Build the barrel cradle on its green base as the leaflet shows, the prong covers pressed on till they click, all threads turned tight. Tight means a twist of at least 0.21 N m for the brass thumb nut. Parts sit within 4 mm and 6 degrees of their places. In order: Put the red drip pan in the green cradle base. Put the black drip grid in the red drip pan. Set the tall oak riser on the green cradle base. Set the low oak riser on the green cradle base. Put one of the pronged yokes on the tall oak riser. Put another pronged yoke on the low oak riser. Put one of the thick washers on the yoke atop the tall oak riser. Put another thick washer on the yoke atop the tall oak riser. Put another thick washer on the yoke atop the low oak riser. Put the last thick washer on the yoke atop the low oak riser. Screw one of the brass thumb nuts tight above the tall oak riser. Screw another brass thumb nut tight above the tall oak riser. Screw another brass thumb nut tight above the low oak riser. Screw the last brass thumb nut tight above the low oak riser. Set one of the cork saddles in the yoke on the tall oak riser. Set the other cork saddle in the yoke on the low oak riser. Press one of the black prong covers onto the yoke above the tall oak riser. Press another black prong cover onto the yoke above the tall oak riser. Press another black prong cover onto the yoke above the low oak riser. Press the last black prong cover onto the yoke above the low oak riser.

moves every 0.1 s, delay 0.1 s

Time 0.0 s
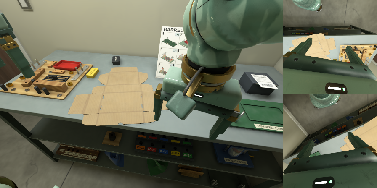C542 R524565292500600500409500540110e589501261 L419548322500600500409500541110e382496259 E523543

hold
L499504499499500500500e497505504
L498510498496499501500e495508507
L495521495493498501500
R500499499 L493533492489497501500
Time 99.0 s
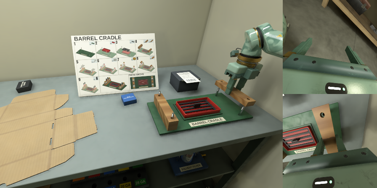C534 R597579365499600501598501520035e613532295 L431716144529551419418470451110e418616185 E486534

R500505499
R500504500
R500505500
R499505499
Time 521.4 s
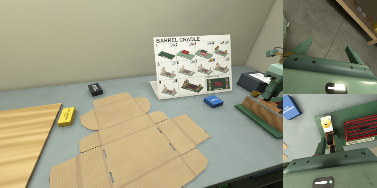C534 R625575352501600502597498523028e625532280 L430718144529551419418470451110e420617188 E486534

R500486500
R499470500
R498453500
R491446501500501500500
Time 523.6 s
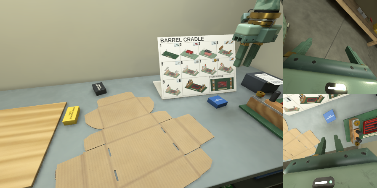C534 R589546360499600501599501513028e607515294 L430717144529551419418469451110e420617188 E486534

B493533545
B492538554
B491543561
B489549569
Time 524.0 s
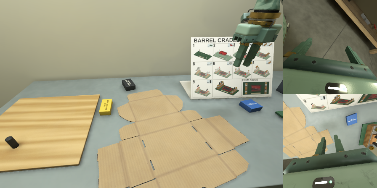C534 R589546360499600501599501513028e607515294 L430717144529551419418469451110e420617187 E486534

B488553573
B486556579
B486557581
B486558582
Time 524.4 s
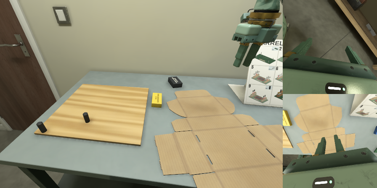C534 R590546360500600501599500513028e607515294 L431718144530551419418470451110e420617187 E486534

B486558582
B486557580
B487555578
B488552573
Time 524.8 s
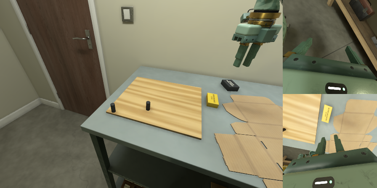C534 R590546360500600501599500513028e607515294 L431718144530551419418470451110e420617188 E486534

B489548568
B491543560
B492537552
B493532544
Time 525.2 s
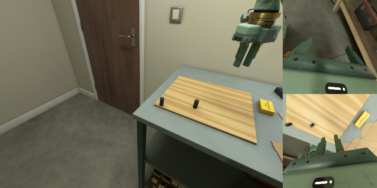C534 R590546360500600501599500513028e607515294 L431718144530551419418470451110e420617188 E486534

B495525535
B497517524
B499509514
hold
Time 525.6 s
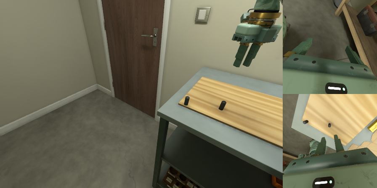C534 R590546360500600501599500513028e607515294 L431718144530551419418470451110e420617188 E486534

hold
hold
hold
R499499499
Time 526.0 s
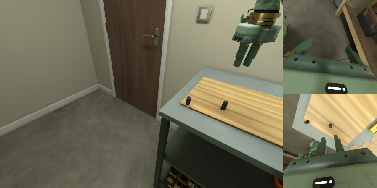C534 R590546360500600501599500513028e607515294 L430718144530551419418470451110e420617188 E486534

hold
hold
R500501499
R500504499500501500500
R500517499
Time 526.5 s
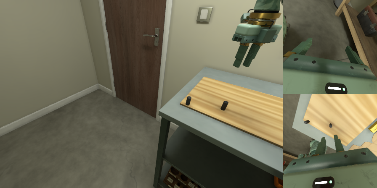C534 R589547360500600501599500513028e608516294 L430718144530551419418470451110e420617188 E486534

R500532499500501500500
R501550499
R501561499
R500559499
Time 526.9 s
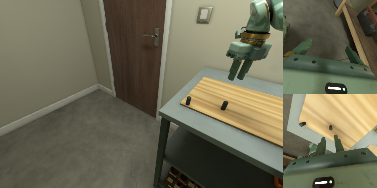C534 R590566360500600501599500512028e614527293 L430718144529551419418470451110e420617188 E486534

R500551499
R500535500
R500522500
R500509499
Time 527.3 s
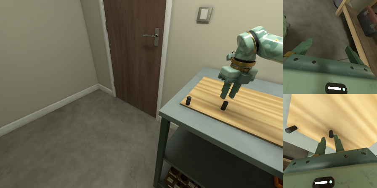C534 R589582360500600501599500512028e616534292 L430717144529551419418470451110e420617188 E486534

R500502499
hold
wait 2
R501503499
R502506499
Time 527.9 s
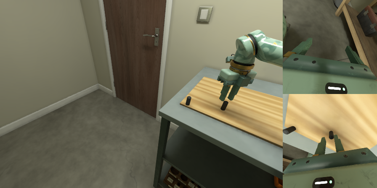C534 R589583360500600501599500512028e617535292 L430718144529551419418470451110e420617188 E486534

R503512498500501500500
R503516498
R502517498
R501514499
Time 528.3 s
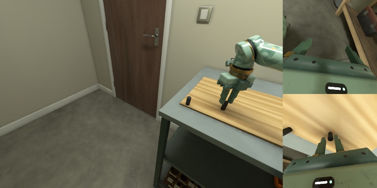C534 R591589359500600501599500511028e618538291 L430718144529551419418470451110e420617188 E486534

R500510500
R500505500
R500502500
hold
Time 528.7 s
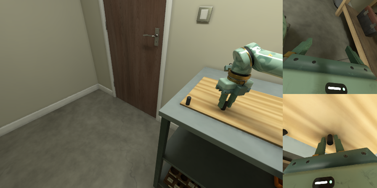C534 R591593359500600501599500511028e618539292 L430718144530551419418470451110e420617188 E486534

hold
R500500499500500500472
hold
hold
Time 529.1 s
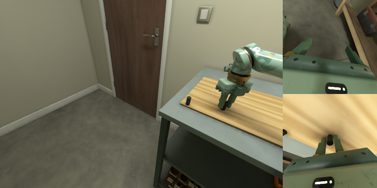C534 R591593359500600501599500511017e618539292 L430718144529551419418470451110e420617188 E486534

R500499500
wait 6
R500498499
R500491499
R500480500
R500462500
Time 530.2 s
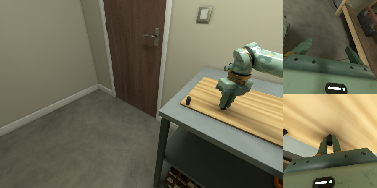C534 R591590359500600501599500511017e618537291 L430718144529551419418470451110e420617188 E486534

R500447500
R500437499
R500434499
R504437499
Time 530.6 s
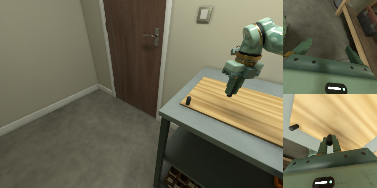C534 R591568359499600501599501511017e614527292 L430718144529551419418470451110e420617188 E486534

R510442499500499500500
R523455497500498500500
R537468495500496499500
R551482493500494499500
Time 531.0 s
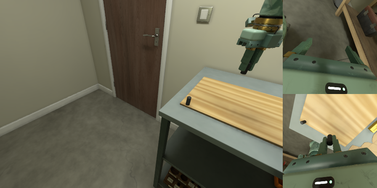C534 R598546358499600501599501513017e611516291 L431718144530551419418470451110e420617188 E486534

R560491492500494499500
R558497492500494500500
R549499494500495499500
R535499496500496499500
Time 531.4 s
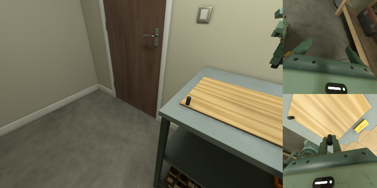C534 R621542355499600501598501522017e612514288 L430718144529551419418470451110e420617188 E486534

R522500497
R511500499
R504500500500499499500
R500500500
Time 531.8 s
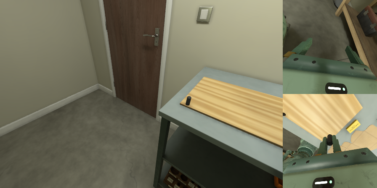C534 R629542354499600501597500524017e612514289 L430718144529551419418470451110e420617188 E486534

hold
hold
hold
B500498498
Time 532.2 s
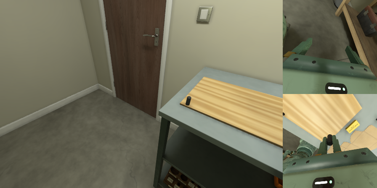C534 R629542354500600501597500525017e612514288 L430718144529551419418470451110e420617188 E486534

B499494495
B498489491
B497485487
B497481484
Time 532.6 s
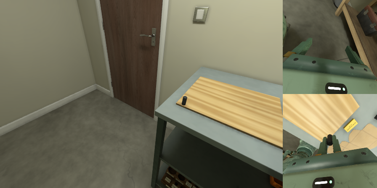C534 R629542354500600501597500525017e612514288 L431718144530551419418470451110e420617188 E486534

B496477481
B495473477
B494469473
B493465470
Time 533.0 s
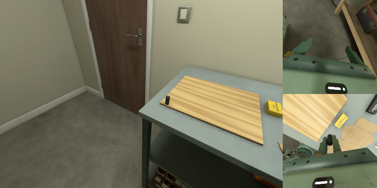C534 R629542354500600501597500525017e612514288 L431718144530551419418470451110e420617188 E486534

B493461467
B492458465
B491455462
B491453460
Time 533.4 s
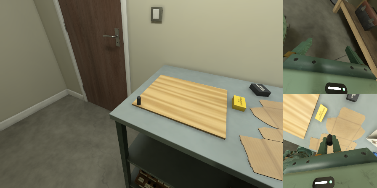C534 R629542354500600501597500525017e612514288 L430717144530551419418470451110e420617187 E486534

B490450457
B489448455
B489446454
B489445453
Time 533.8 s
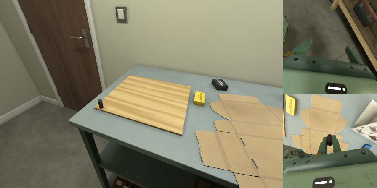C534 R629542354500600501597500525017e612514288 L431718144530551419418470451110e420617188 E486534

B489444452
B488443451
B488442451
B488442451
